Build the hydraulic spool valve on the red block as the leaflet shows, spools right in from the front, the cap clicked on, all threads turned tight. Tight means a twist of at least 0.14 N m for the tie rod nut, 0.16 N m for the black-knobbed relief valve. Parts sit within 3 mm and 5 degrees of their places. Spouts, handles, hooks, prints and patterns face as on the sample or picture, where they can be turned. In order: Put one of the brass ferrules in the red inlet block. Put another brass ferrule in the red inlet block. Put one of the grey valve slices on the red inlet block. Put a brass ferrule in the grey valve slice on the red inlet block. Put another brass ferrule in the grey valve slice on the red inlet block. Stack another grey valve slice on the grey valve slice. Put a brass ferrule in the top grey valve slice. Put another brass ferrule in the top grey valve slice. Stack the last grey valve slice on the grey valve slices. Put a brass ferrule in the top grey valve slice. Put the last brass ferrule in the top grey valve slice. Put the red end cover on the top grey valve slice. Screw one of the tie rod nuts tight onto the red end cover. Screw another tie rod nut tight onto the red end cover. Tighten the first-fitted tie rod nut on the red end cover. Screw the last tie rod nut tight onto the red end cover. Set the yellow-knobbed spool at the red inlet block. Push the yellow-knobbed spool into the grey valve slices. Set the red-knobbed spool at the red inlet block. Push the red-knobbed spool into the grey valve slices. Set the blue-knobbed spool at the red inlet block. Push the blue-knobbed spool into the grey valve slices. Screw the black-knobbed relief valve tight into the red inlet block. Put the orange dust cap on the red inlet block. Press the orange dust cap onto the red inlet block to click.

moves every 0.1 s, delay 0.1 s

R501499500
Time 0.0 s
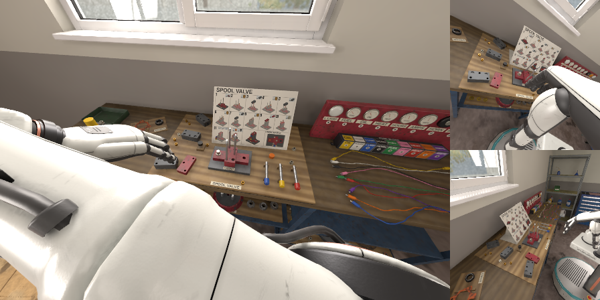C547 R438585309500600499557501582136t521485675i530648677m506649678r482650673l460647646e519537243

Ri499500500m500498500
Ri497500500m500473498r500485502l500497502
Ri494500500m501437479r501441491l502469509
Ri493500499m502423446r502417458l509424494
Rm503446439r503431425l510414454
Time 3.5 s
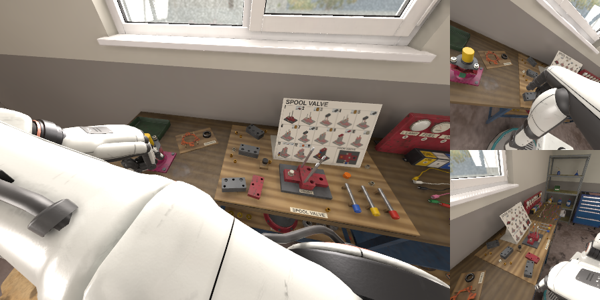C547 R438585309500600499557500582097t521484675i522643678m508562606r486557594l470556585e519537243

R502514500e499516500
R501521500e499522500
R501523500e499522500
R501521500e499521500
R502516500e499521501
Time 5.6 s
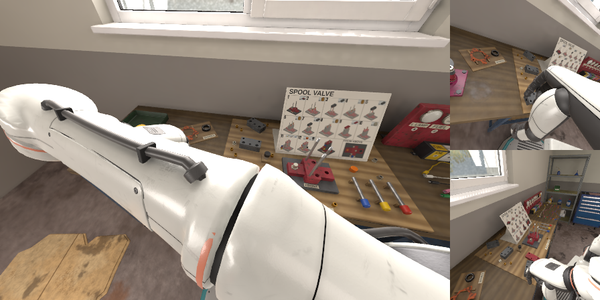C547 R456596325494600506567500574049t522517677i522613677m508562606r486557594l470556585e532533242

R526517520504505502500t501510482i502490484
R525517520504505501500t501506487i502490491
R525517520503505501500t500503491i501490498
R525517520503505502500t501507494i501495500
R526517520503505502500t501511495i500496500
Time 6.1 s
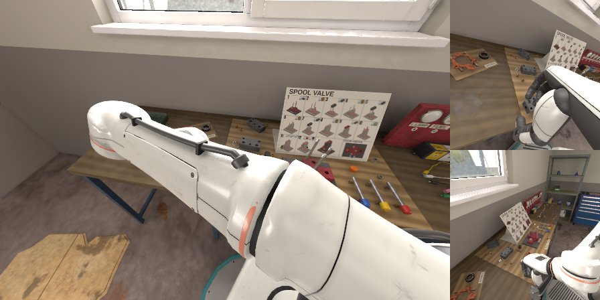C547 R469606337491599512574499567027t523530659i524595656m508562606r486557594l470556585e536532241

R525517519504505502500t502510498
R525517520504505501500t501507500
R525517520503505501500t500500499i501493498m500500498r500500499l500500499
R525518520503505502500t500498500i500499500m500501500r499500500l500499500
R525518519504505502500t500499499i500499499
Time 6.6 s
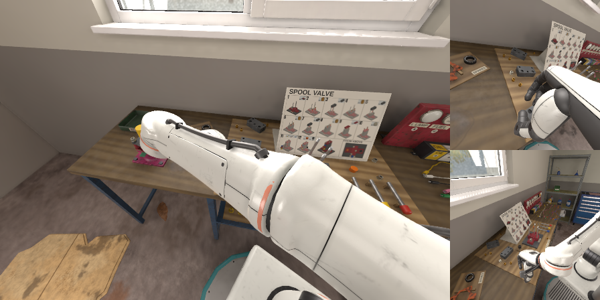C547 R482615348488598518580499560013t524542655i525590656m509561605r486557594l470556584e538532242

R525517520504505502500t501509497i501493497m500500498r500501498l500500498
R525517520503505501500t500503500i500501500m500500501r500501500l501500500
R525518520503505501500m500500501r500500501l500500501
R524517520504505502500
R524517520504506502500
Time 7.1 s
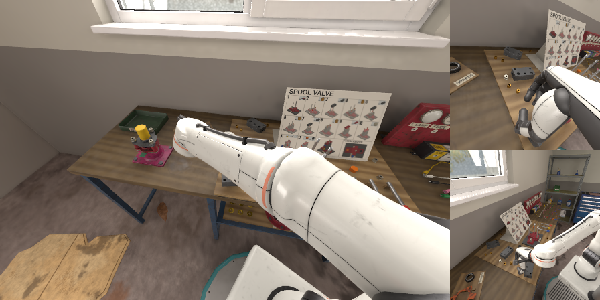C547 R495626360486596524585499553010t524544654i525589656m509562605r486557593l470555584e538533245

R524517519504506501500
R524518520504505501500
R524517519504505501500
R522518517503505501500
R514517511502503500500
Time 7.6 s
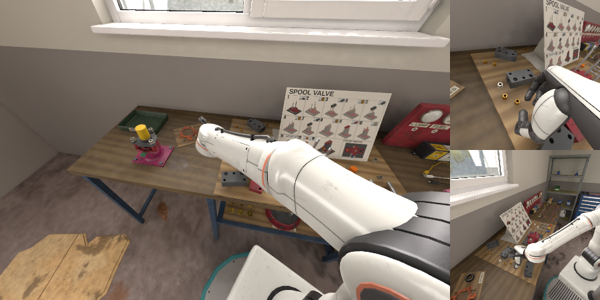C547 R508635371486594531590499544012t524543655i525591656m509562605r486557594l469555585e537534251

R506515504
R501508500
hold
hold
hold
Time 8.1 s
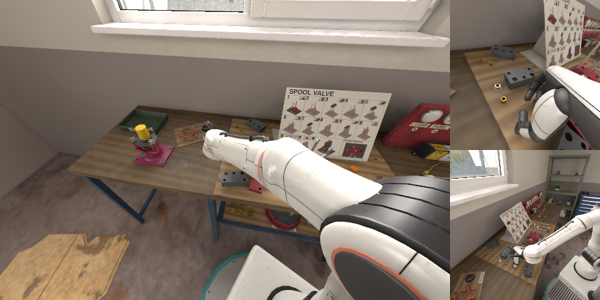C547 R512642374486594533591499542012t524543655i525591656m509562605r486557594l469555585e535535255

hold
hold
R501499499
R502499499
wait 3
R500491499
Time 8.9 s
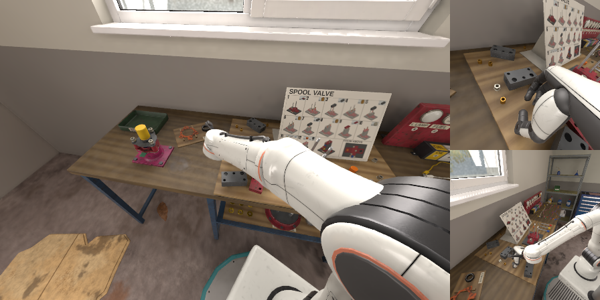C547 R512642374487594533591499542012t524543655i525591656m509562605r486557594l469555585e536535255

R501483498
R502479495
R505480490
R510480478
R515481468
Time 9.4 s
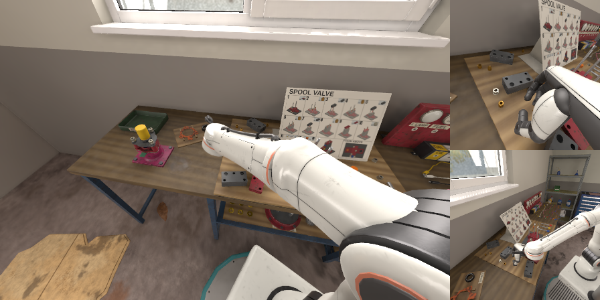C547 R513634372487593533591498542012t524543655i525591656m509562605r486557594l469555585e538534250

R517482464
R516484466500500500500
R513487474
R509491483
R504496492
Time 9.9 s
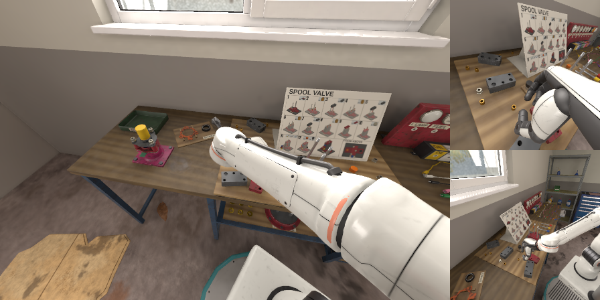C546 R520625356486593534591498542012t524543655i525591656m509562605r486557594l469555585e548531232

hold
hold
hold
hold
R501495500
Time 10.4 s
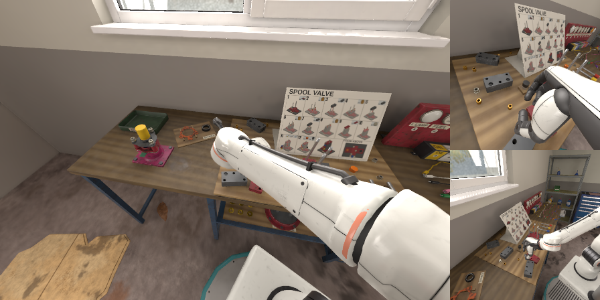C547 R521624354486593533591498542012t524543655i525591656m509562605r486557594l469555585e549531230

R502493501500498500500
R505503505499494499500
R508517510498490499500
R510527515497486498500
R511529516497484498500
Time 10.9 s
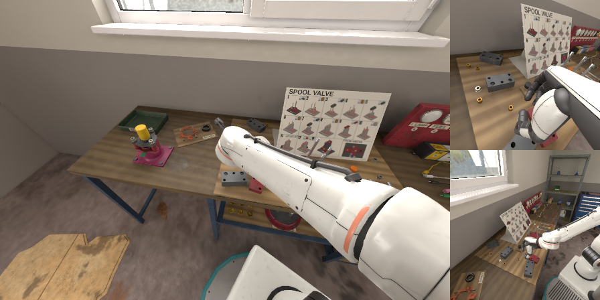C547 R523626357485594530587498549012t524543655i525591656m509562605r486557594l469555585e549531230

R510528515498485498500
R508524512499488498500
R505517508499492499500
R504512504500495500500
R502506501
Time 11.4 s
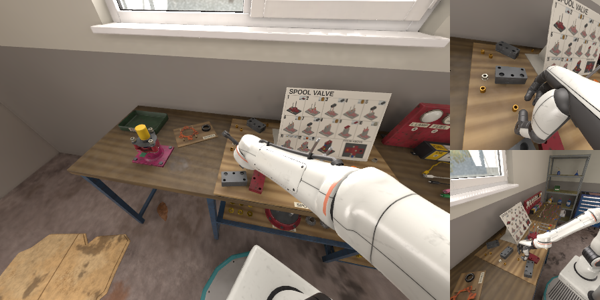C547 R526640364482596521573499569012t524543655i525591656m509562605r486557594l469555585e546531237

hold
hold
hold
R497502504
R494506508500500499500
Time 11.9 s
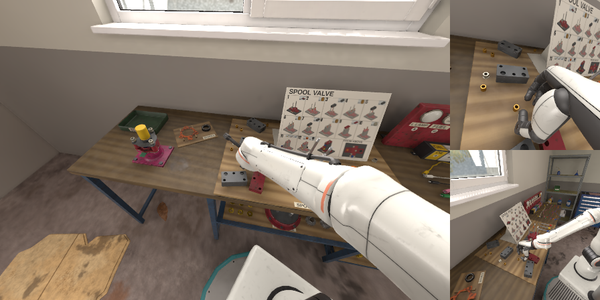C547 R527642364481596521571499570012t524543655i525591656m509562605r486557594l469555585e546531238

R493510508
R495511506
R497511503
R499510501
R500506499
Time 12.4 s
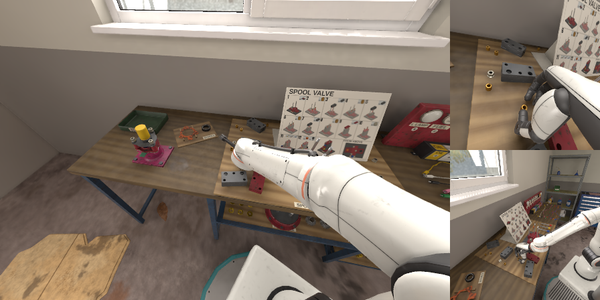C547 R524647368482596521571498570012t524543655i525591656m509562605r486557594l469555585e543532245

hold
hold
Rt500503500i500498500
Rt500505500i500496500
Ri500496500
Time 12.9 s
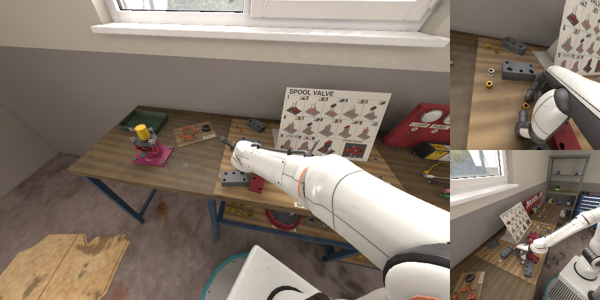C547 R524649368482596521571498570012t524543655i525591656m509562605r486557594l469555585e543532246

Rt500503500i500495500
Rt500502500i500495500
Rt500502500i501495500
Rt500503500i501495500
Rt500499500i500498500
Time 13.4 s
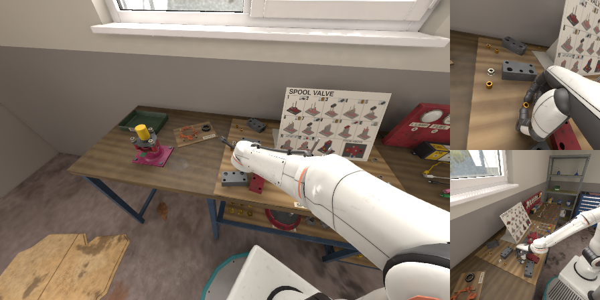C547 R524649368482596521571498570003t524548655i525584657m509562605r486557594l469555585e543532246

Rt501503498i501496498m500500499r500500498l501500498
Rt501508496i501492495m500500495r500500496l501501496
Rt502513494i502488493r500500496
Rm500500495r500500496l501501496
Rt501513495i502489495m500500496r500500496l501501496
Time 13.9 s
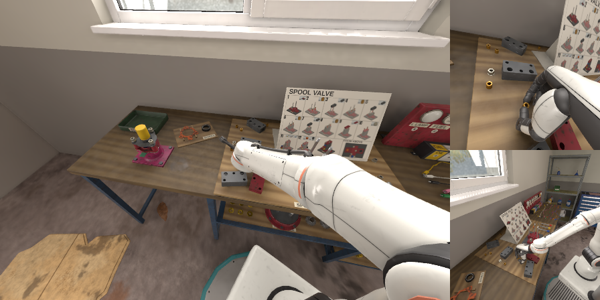C547 R524649368482596521571498570001t524550654i526581656m509562601r486557590l470556582e543532246

Rm500500496r500501496
Rm500500496r500501496l500501497
R501498499i502488494m500500496r500501496l500501497
R501491500t502512494m500500496r500501496l500501497
R502483501m500500496r500501496l500501497
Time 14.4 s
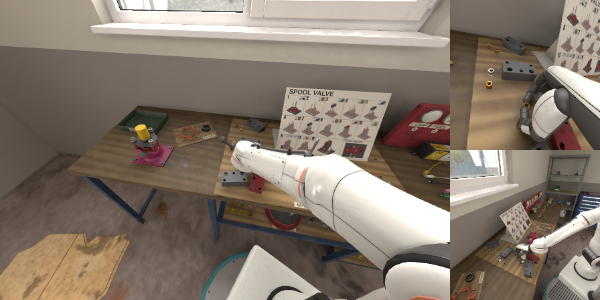C547 R524649368482596521571498570000t524550654i526582656m509562595r486558584l470558576e543532246

R505476505500497500500
R509471510500493500500m500501497r499502498l500501498
R513463515500489500500
R516457520500487500500
R517455521500486500500m500501499r500502499
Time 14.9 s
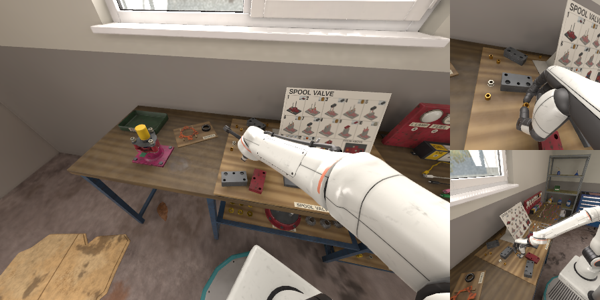C547 R527635372480596519564498577001t524550654i526582656m509563589r486560580l469559573e546532241

R517457521500486500500
R519460518500486500500
R522465516500486500500
R528471513500486500500
R532477509500487500500
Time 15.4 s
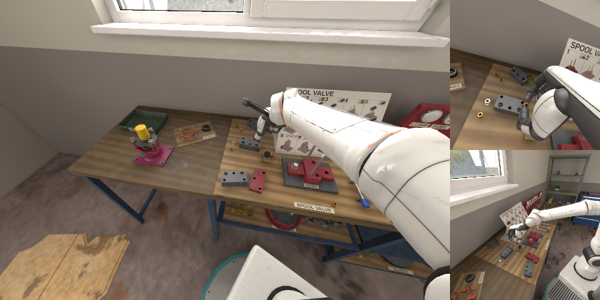C547 R536613383476596513542499591001t524550654i526582656m509564589r486561579l469559572e547532242

R538483505501486500500
R543489501501486500500
R547494498501486500500
R551498497500486500500
R553500496500486500500
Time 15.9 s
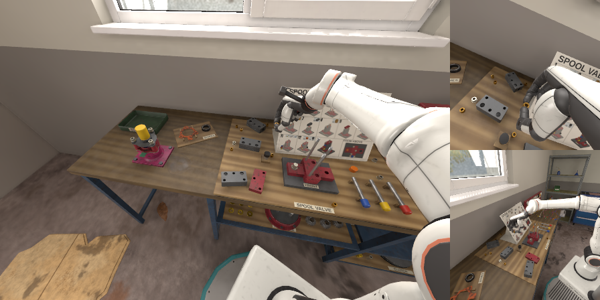C547 R557605386474596506517498598001t524550654i526582656m509564589r486561579l469559572e551533248

R552500495500485500500
R551502493500485500500
R548505492500486500500
R542511488500486500500
R537517483499485500500
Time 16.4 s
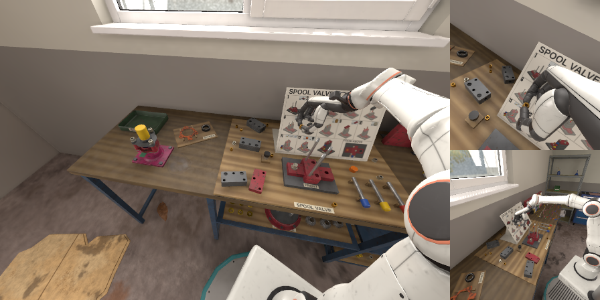C547 R584606383473596499490498599001t524550654i526582656m509564589r486561579l469559572e562537260

R530523478499485500500
R524529474499486500500
R519533471499486500500
R517536469499485500500
R510532472499488500500
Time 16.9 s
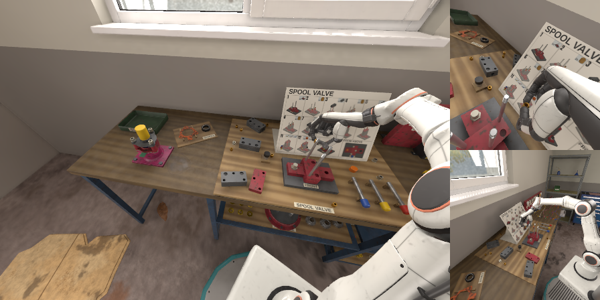C547 R600619371474596492464498593001t524550654i526582656m509564589r486561579l469559572e573542266

R501525476499491500500
R493516482
R489509488499498499500
R490503493
hold
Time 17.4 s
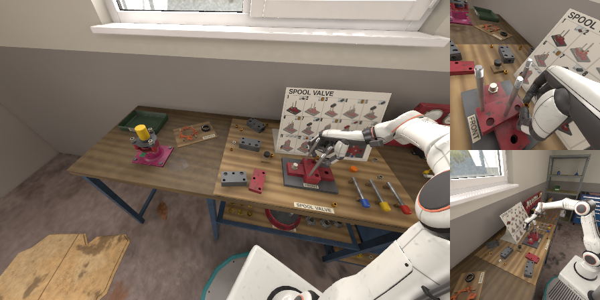C547 R601632360475596488451498587001t524550654i526582656m509564589r486561579l469559572e574542265

R499500499t503512494
hold
hold
hold
hold
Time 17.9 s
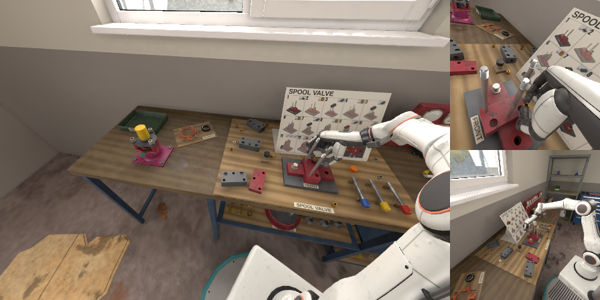C547 R599632359476596487451499587001t525550654i526582656m509564589r486561579l469559572e574542264

hold
R499499498
hold
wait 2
R498503498
R496506496
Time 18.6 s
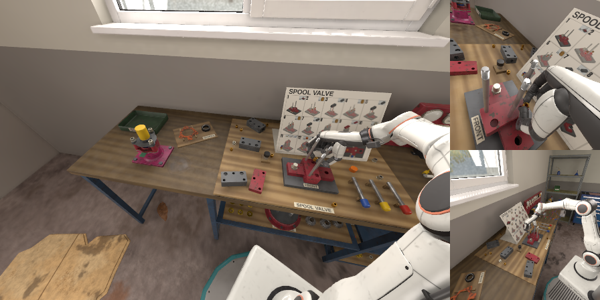C547 R599632359476596487451499587001t525550654i526582656m509564589r486561579l469559572e574542264

R496505496
R498503498
hold
hold
hold
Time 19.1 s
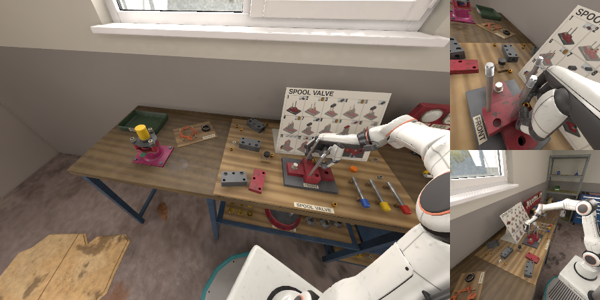C547 R598635358476596488451499587001t525550654i526581656m509564589r486561579l469559572e573541264

R501499499
R501498499
hold
R500499499
R500501499
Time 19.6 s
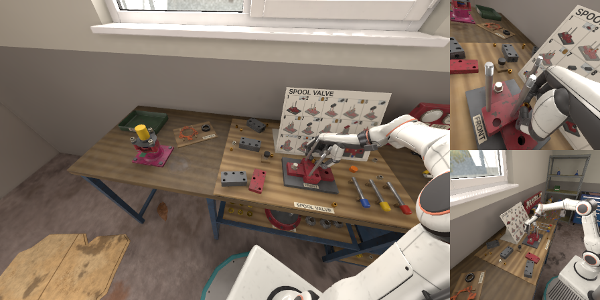C547 R598635358476596487451499587001t525550654i526581656m509564589r486561579l469559572e573541264

R500502498
R500503498
R499504498
hold
hold
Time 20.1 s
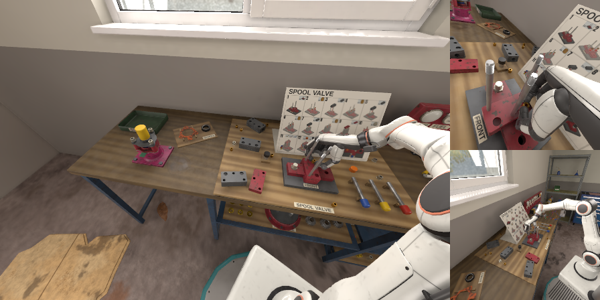C547 R598635358476596488451499587001t525550654i526581656m509564589r486561579l469559572e573541264

Rt502518492i504483491m500500501
R499500499t502516493i503485492
R499499499t500505498i500495498m500500501
R499498499t500499500i497501500m500500499
R499497499t501498500i499502500m500500499
R499496499t501498500i499502500
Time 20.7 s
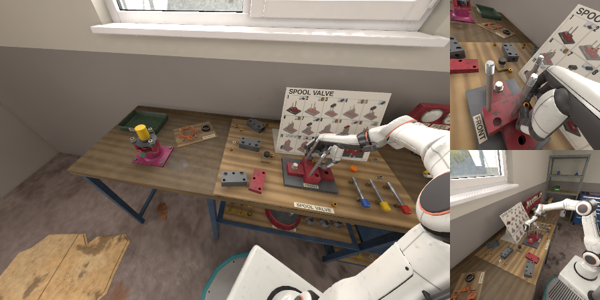C547 R598635358476596487451499587002t525550654i526582656m509564589r486561579l469559572e573541264

R500492499
R501489500t499501500i500497500m500498517r500496514l501496512
R501491500t499501501i501495501
R500495499
Ri500495500
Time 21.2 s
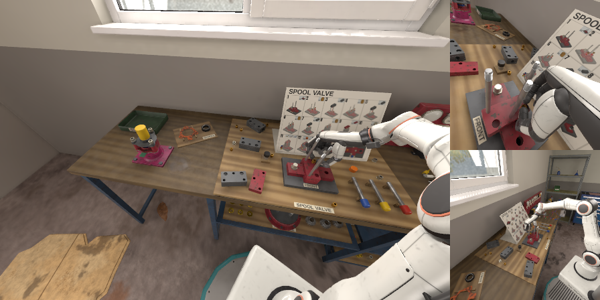C547 R598632359476596488451499587001t525548654i526581657m509561602r486557590l469555582e573541263

Ri500494500r500500501
R499501499t500509496i501492495m500500498r500500499l501500499
R499504499t499503500i500498500m499500500r500500501l501500501
R499505499t500505500i500499500
R500506499t500503502i500501502m500500502r500500501l500500501
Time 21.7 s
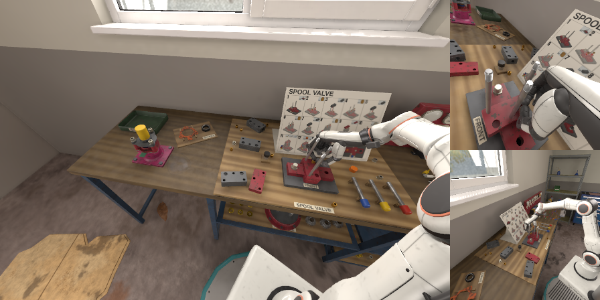C547 R598632359476596487451499587000t524554653i527573655m509561604r486557593l470555584e573541263

R499507498
R499508498t500503501
R499506498t500503501
Rt501500500i500499500
Rt501508496i501490495m500500497r500500497l501501497
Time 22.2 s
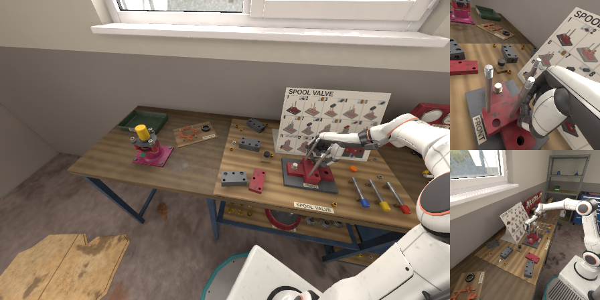C546 R598634359476596488451499587000t524557654i527575656m509561606r486557594l470555585e573541264

Rt502517491i503483489m500499495r500500496l501501496
R499504498t503521489i504480487r500500496
R499498498m500500495r500500496l501501496
R501491499t503519490m500500497
R507485503t502511494i502489493m500500499r500500499l501500499
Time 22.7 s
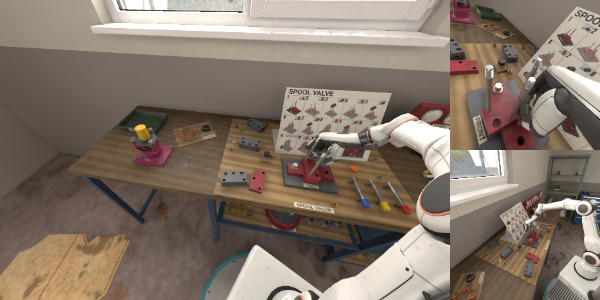C547 R598633358476596487451499587000t524559653i527573655m509561599r486557589l470557579e573541264

R514483507t501496500i499505498m500500503r500500503l500500502
R515486508t500485504i497516501m499502505l500499506
R512490506t500484504i497517502m499502505r500500503
R506495502t499488501m500500503r500500503l500500503
Rt500496499m500499502l500500501
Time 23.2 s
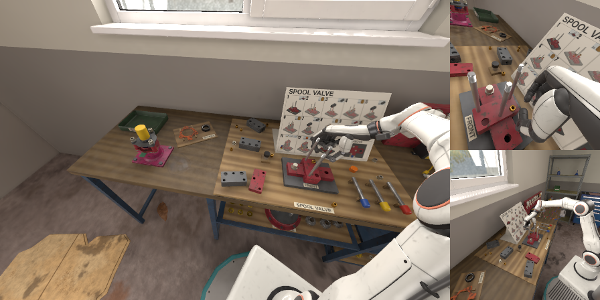C547 R604627362476596487451499587010t524545656i525589656m509563604r486557592l470556584e576543266

R500499499i500501500
Rm500500501
R500500499
R500505499
R500509499
hold
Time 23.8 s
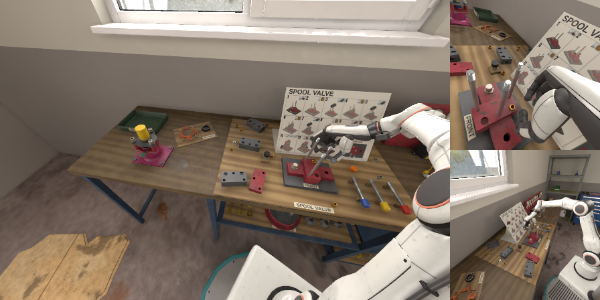C547 R605628362476596487451499587012t524543655i525591657m509562606r486557593l470556585e576544266

hold
R499494499
R499491499
R500492499
R500497499
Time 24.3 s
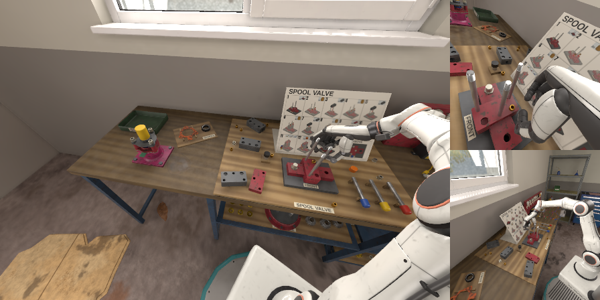C547 R604627362476596488451499587012t524543655i525591657m509562606r486557593l470556585e576543266

hold
hold
R496502497t500503500i500497500
R493504495t500505500i500495500
R492505494i501495500
R492505494t500503500i501494500
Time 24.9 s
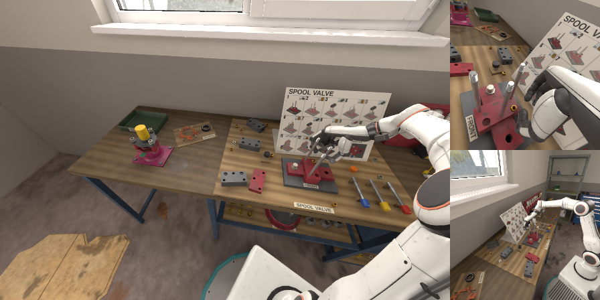C547 R603628361476596487451499587008t525545654i525589657m509562606r486557593l470556585e575543266

R491506494t500502500i501494500
R492506495t500502500i500495500
R494505496t500503500i500494500
R495505496t500503500i501494500
R497506498t500504500i501494500
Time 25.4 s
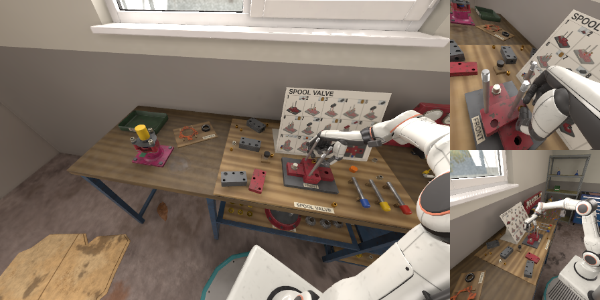C547 R599631359476596487451499587000t525549655i526581657m509562606r486557593l470556585e573541264

R499505499t500504500i501495499
R500503499t500504500
Rt500504500
R499501498t500504500
hold
Rt500504500
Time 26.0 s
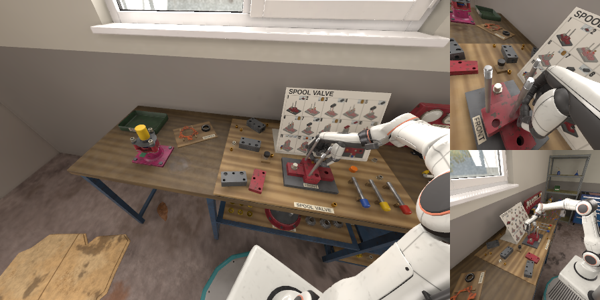C547 R598633359476596488451499587000t525556654i527574657m509562605r486557593l470556585e573541264

R499502498t501507497i501492496m500500498r500500499l500500498
Rt502515492i503484491m500499495r500500496l501500496
R499503499t503521487i504478485
R499504499i505479486m500500495r500500496l501501496
R498504498m500500495r500500496l501501496
R499505498r500500496
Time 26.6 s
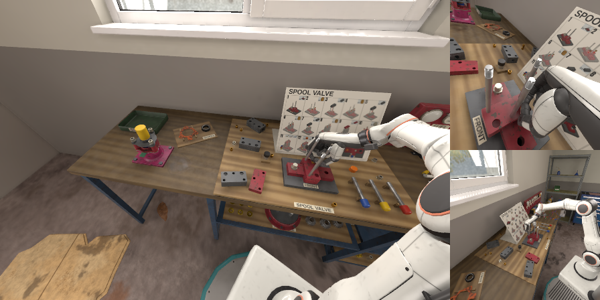C547 R598634359476596488451499587000t524559653i527573655m509561599r486557588l470556580e573541264

R500507498t504520489m500500496r500501496l500501497
Rm500500496r499501496l500501497
Rm500500496r499501496l500501497
Rm500501496r499501497l500501497
Rm500501497r500502498
